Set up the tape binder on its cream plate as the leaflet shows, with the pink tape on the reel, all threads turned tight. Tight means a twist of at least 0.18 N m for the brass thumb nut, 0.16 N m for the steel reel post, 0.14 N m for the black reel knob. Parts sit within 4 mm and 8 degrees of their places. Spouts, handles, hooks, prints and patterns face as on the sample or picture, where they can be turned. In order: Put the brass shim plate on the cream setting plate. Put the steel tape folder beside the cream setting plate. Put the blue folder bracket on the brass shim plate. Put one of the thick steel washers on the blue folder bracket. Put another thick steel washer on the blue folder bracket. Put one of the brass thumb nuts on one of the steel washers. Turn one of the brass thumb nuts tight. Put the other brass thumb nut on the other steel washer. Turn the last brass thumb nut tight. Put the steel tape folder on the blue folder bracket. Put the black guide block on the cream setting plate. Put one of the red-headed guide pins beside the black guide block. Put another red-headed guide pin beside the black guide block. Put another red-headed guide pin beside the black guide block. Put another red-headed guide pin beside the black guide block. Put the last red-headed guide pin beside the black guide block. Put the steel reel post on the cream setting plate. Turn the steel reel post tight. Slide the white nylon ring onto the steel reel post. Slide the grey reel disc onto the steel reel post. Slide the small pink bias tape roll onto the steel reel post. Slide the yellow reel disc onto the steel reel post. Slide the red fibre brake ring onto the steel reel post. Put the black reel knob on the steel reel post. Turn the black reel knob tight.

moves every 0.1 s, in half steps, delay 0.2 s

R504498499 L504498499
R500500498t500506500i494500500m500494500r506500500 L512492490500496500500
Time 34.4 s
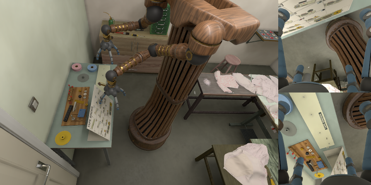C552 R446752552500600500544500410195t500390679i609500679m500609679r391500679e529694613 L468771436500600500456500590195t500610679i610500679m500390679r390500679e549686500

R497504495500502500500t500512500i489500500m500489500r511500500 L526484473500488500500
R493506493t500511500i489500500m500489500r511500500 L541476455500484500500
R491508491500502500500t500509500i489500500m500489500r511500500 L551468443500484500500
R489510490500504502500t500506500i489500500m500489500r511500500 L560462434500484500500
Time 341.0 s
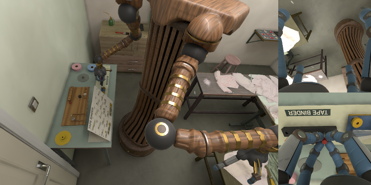C552 R426814527498600501430499428012t500484678i516500679m500515678r485500678e511693562 L631684296500600500409500459195t500610679i610500679m500390679r390500679e528625301

R500470500t500499501m500503501r498500501e519502494
Re527520471
Ri501500501e528528460
R502500501e527528458
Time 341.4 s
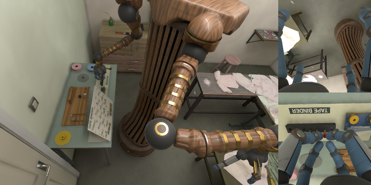C552 R425808527498600500430499428017t500481678i518500678m500518678r482500678e513691563 L631684296500600500409500459195t500610679i610500679m500390679r390500679e528625301

Re525528457
Rt500499500e523526458
Re521526457
Re519524456
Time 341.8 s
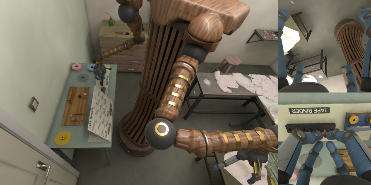C552 R425808527498600500430499428018t500481679i519500679m500519679r481500679e519697554 L631684296500600500409500459195t500610679i610500679m500390679r390500679e528625301

R501500503502500501500e517524455
Re516524454
Re513522455
Re511520454
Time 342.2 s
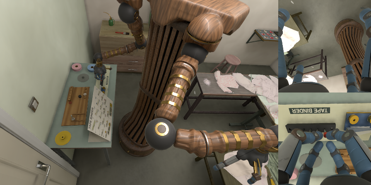C552 R426808527498600501431499428019t500480679i519500679m500519679r481500679e523702545 L631684296500600500409500459195t500610679i610500679m500390679r390500679e528625301

Re509520453
Re507520454
Re506520456
Re504518455
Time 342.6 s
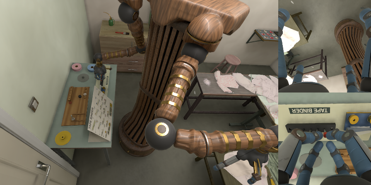C552 R426808527498600501431499428019t500480679i519500679m500519679r481500679e526707535 L631684296500600500409500459195t500610679i610500679m500390679r390500679e528625301

Re501516456
R487486489t500498500i503500499m500503500r497500500e491516463
R464462469e474520472
R441456452i503500500
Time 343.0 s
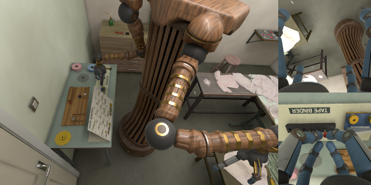C552 R425807527498600501430499428019t500480679i519500679m500519679r481500679e528711525 L631684296500600500409500459195t500610679i610500679m500390679r390500679e528624301

R426470437
R420486430
R420494426
R426498424498500499500
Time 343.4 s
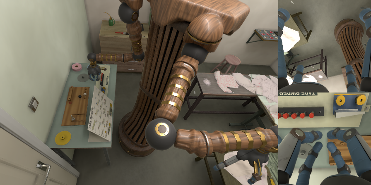C552 R412800515498600501431499428024t500478679i522500679m500522679r478500679e519716518 L631684296500600500409500459195t500610679i610500679m500390679r390500679e528625301

R433498419
R443498412500500500500
R450498407
R458498404
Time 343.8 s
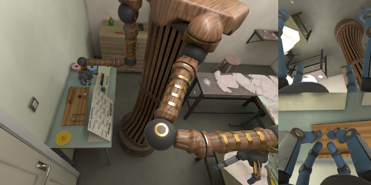C552 R395799497499600500430499428024t500478679i522500679m500522679r478500679e502721506 L631684296500600500409500459195t500610679i610500679m500390679r390500679e528625301

R463496402
R468498400500500500500
R473498396
R477498396
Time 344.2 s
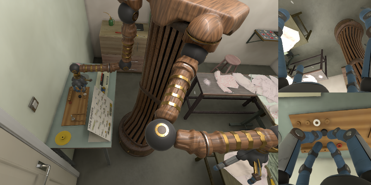C552 R386799474499600501430499428024t500478679i522500679m500522679r478500679e491723494 L631684296500600500409500459195t500610679i610500679m500390679r390500679e529625301

R482498396
R484496395
R485496397498500499500
R486498396
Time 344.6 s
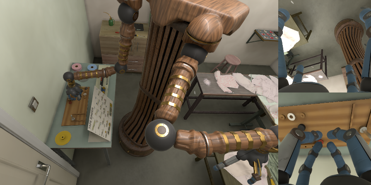C552 R381799451499600501430500428024t500478679i522500679m500522679r478500679e482722483 L631684296500600500409500459195t500610679i610500679m500390679r390500679e529625301

R485502397
R485506402
R487510416
R491514436
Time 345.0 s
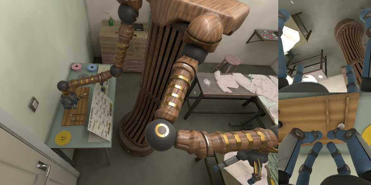C552 R378799427500600501430500428024t500478679i522500679m500522679r478500679e474720471 L631684296500600500409500459195t500610679i610500679m500390679r390500679e529625301

R494520462
R497520483
R500508496
hold
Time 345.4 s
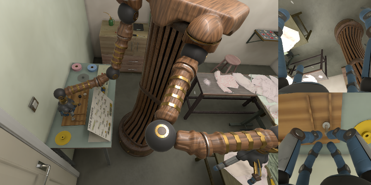C552 R376803414500600501430500428024t500478679i522500679m500522679r478500679e469717462 L631684296500600500409500459195t500610679i610500679m500390679r390500679e529625301

hold
hold
hold
hold
R500500504
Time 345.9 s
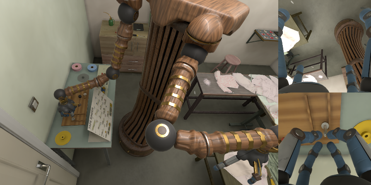C552 R376804413499600500430500428024t500478679i522500679m500522679r478500679e468717461 L631684296500600500409500459195t500610679i610500679m500390679r390500679e529624301

hold
R500500504
R498500504
hold
R501502503
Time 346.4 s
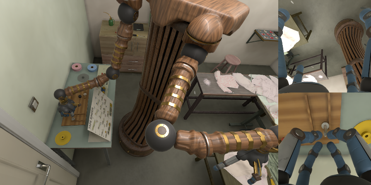C552 R376804414499600500430500428024t500478679i522500679m500522679r478500679e468717461 L631684296500600500409500459195t500610679i610500679m500390679r390500679e529625301

R502520501
R502540501
R500556500
R500562500
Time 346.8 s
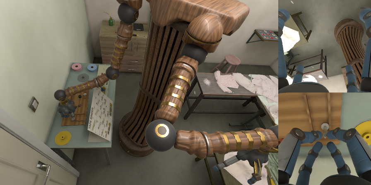C552 R376807413499600500430500428024t500478679i522500679m500522679r478500679e468717461 L631684296500600500409500459195t500610679i610500679m500390679r390500679e529625301

R499556502e480488477
R501544503
R502526501
R500514504500500500500
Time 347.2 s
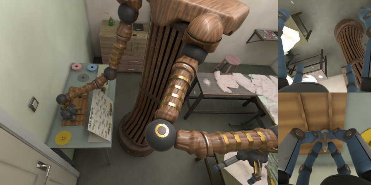C552 R376819413500600500430500428024t500478679i522500679m500522679r478500679e464715458 L631684296500600500409500459195t500610679i610500679m500390679r390500679e529624301

R500506504
hold
R501498503
Rt500503500i497500500m500498500r502500500
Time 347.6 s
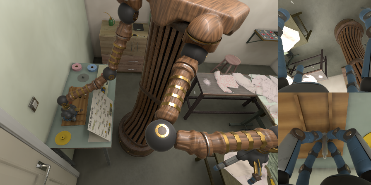C552 R376823413500600500430500428024t500478679i522500679m500522679r478500679e463714456 L631684296500600500409500459195t500610679i610500679m500390679r390500679e529624301

Rt500505500i495500500m500495500r505500500
Rt500505500i495500500
Rt500505500i494500500m500495500r505500500
Rt500505500i494500500m500495500r505500500
Rt500505500i494500500m500495500r505500500
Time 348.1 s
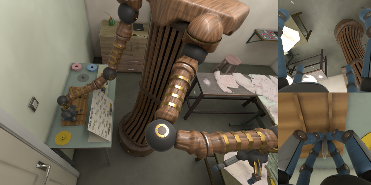C552 R376823413500600500430500428015t500483679i518500679m500518679r482500679e463714456 L631684296500600500409500459195t500610679i610500679m500390679r390500679e529624301

Rt500500499i499500499m500494500r505500500
Rm500499500r506500500
Rt500505498i492500496m500494497r506500497
Rt500512495i483500492m500487492r513500492
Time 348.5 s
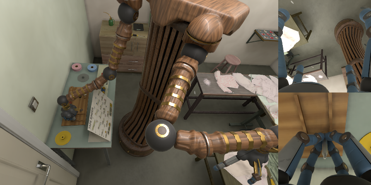C552 R376823413500600500430500428009t500485679i515500680m500514680r486500680e463714456 L631684296500600500409500459195t500610679i610500679m500390679r390500679e529624301

Rt500514493i479500489m500483489r516500489
Rr516500489
hold
hold
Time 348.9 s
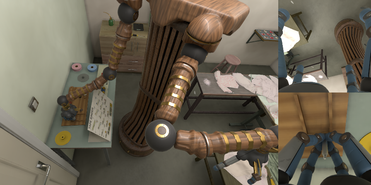C552 R376823413500600500430500428006t500487679i514500680m500513679r488500679e463714456 L631684296500600500409500459195t500610679i610500679m500390679r390500679e529624301

R501480503m501483490
R502460505500498500500
R505450522500490500500
R507448546498484499500t500512493i480499488m501482489r517499489
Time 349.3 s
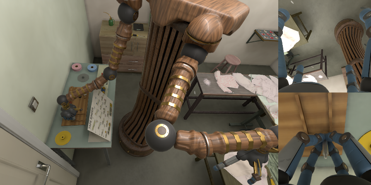C552 R376820413500600500431500428006t500488679i513500679m500513679r488500679e464714457 L631684296500600500409500459195t500610679i610500679m500390679r390500679e529624301

R510458576498480499500t500514492i478499486m501480487r519499487
R511472596500478500500t500515491i476498485m501478486r522499486
R515488607501478498500t500516491i475498484m501477485r522499485
R515496607501478498500
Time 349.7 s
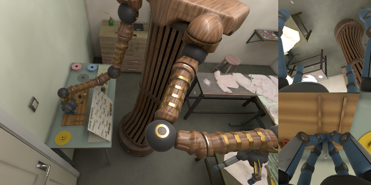C552 R378811425499600500440499420006t500488679i513500679m500513679r488500678e471718465 L631684296500600500409500459195t500610679i610500679m500390679r390500679e529624301

R513500606500478500500
R515500607500478500500
R517500608500478500500
R517500606500478500500
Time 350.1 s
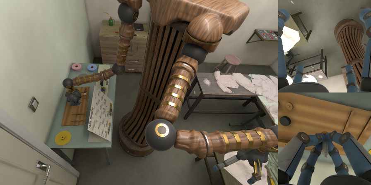C552 R380809445499600500453500412006t500488679i513500679m500513679r488500678e478721478 L631684296500600500409500459195t500610679i610500679m500390679r390500679e529624301

R518502604501478498500
R520502605501480498500
R523500604502480501500
R525500603502478501500
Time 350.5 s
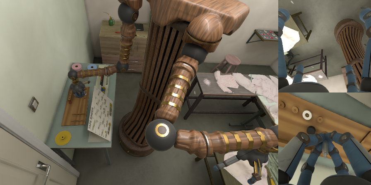C552 R384810468500600500469500405006t500488679i513500679m500513679r488500678e485722488 L631684296500600500409500459195t500610679i610500679m500390679r390500679e529624301

R525502603500478500500
R528500603500478500500
R530500603500478500500
R531500602500480500500t500516490m502477485e524496529
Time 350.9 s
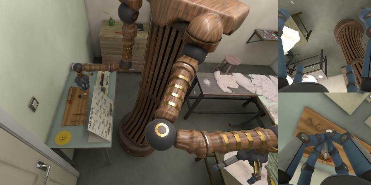C552 R390810494500600500488500401006t500488679i513500679m500513679r488500678e492722495 L631684296500600500409500459195t500610679i610500679m500390679r390500679e529625301

R533502601502480501500
R534502599502478501500
R536500600500478500500
R538500601500478500500
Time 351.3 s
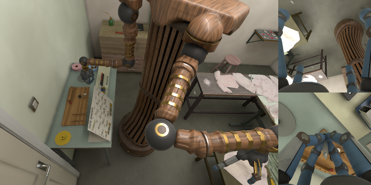C552 R397810516500600500504500400005t500488679i513500679m500513679r488500678e498722502 L631684296500600500409500459195t500610679i610500679m500390679r390500679e529624301

R539500599502478501500
R539500599502480501500
R539500599500480500500
R540502597500478500500
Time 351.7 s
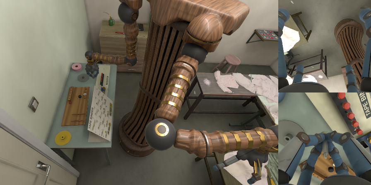C552 R406811538500600500521500402005t500488679i513500679m500513679r488500678e503721506 L631684296500600500409500459195t500610679i610500679m500390679r390500679e528625301

R540502597502478501500
R541500600503478499500
R541502598503478499500
R541508595502478501500
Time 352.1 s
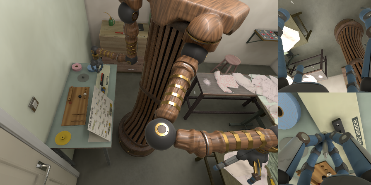C552 R414811559500600499537500407005t500488679i513500679m500513679r488500678e504720510 L631684296500600500409500459195t500610679i610500679m500390679r390500679e528625301

R535512584502478501500
R526516566502478501500i475497484m503477485r522499486
R517520544502480501500e518476564
R510520525500480500500e519474562
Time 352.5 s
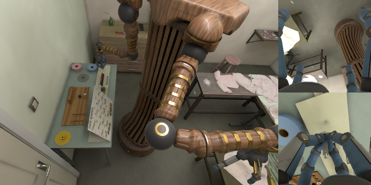C552 R422813578500600500553500415005t500488679i513500679m500513679r488500678e505717521 L631684296500600500409500459195t500610679i610500679m500390679r390500679e528625301

R507512512e512484535
hold
hold
hold
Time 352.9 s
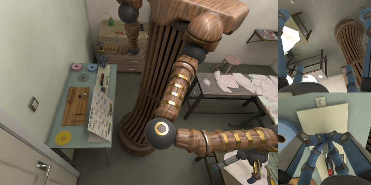C552 R424817583501600500562500422005t500488679i513500679m500513679r488500678e508712533 L631684297500600500409500459195t500610679i610500679m500390679r390500679e528625301

hold
hold
R502500501
hold
hold
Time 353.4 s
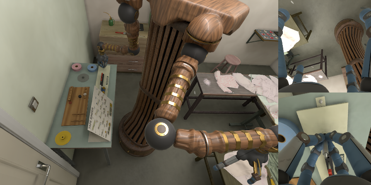C552 R424817583500600500562500421005t500488679i513500679m500513679r488500678e508712533 L631684296500600500409500459195t500610679i610500679m500390679r390500679e528625301

hold
R503502499
R504504500e507494508
R504508500e507490517
R504508502e505490518
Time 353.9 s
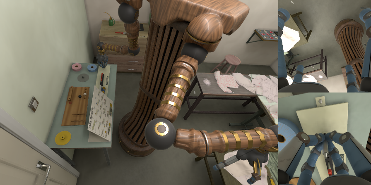C552 R424817583500600500562500421005t500488679i513500679m500513679r488500678e508712533 L631684296500600500409500459195t500610679i610500679m500390679r390500679e528625301

R502510501499498502500e503494512
R501510503
R502510501
R500508500
